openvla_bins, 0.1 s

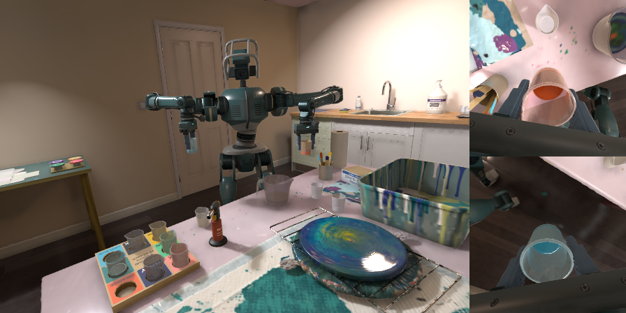R -216 -54 1198, 6 96 27, -21 27 -94, 55. L 362 -47 1238, 6 96 26, -100 7 0, 55. Base. Camera 539, -7 -96 -26

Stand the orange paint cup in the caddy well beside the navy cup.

128 128 128 128 128 128 112 128 128 128 128 128 128 112 133 122 124
